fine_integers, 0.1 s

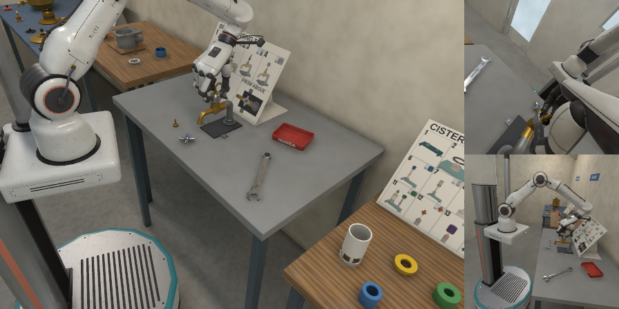R 538 145 971, -3 -1 -100, -86 -51 3, 16, tips 24 37 155, 25 89 156, 9 61 101, -14 57 90, -30 56 81. Base. Camera 223 -875 1570, 28 73 -62, 94 -33 4
53761,14495,97120,27114,-15482,-346,1625,2432,3721,15478,2496,8858,15637,917,6095,10117,-1385,5703,8975,-2994,5635,8073,0,0,0

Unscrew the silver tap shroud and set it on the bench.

53786,14273,97136,29706,-9213,-119,125,2413,4687,15181,2582,8079,15346,917,6095,9617,-1385,5703,8575,-2897,5684,7804,8,-11,1
